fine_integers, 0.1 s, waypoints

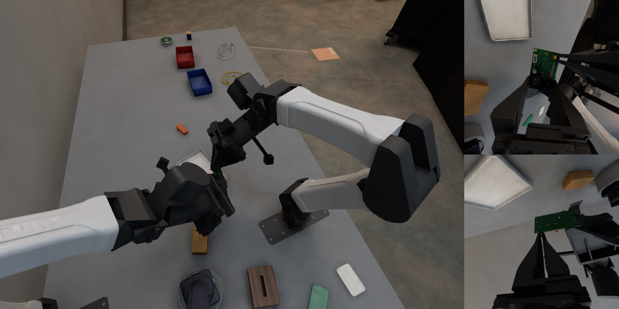R 230 -139 136, 5 84 -55, -99 11 9, 4. L 182 -123 122, 14 -70 -69, -2 -70 71, 44. Camera -93 -32 637, 54 -26 -80, -43 -90 0
22959,-13950,13598,-14937,17548,9030,420,18236,-12300,12154,23450,508,1768,4373

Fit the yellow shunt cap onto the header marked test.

22867,-14067,13496,-14896,17540,9100,0,18266,-12275,12175,23490,501,1776,3887
